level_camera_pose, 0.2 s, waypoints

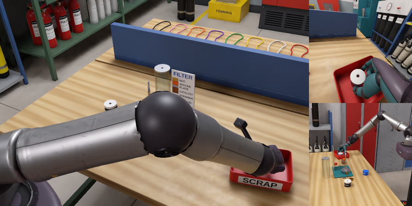R 267 733 694, -20 86 46, 91 0 40, 28, tips 14 16 124, 15 75 126, 7 44 64, -10 42 57, -22 41 52. Base. Camera 762, -3 59 81, 100 5 0
R567683424480586546591500540028t500500500i500500500m500500500r500500500l500500500 B500500500

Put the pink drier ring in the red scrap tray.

R567683423480586546591500540033t501496500i500505500l501499500
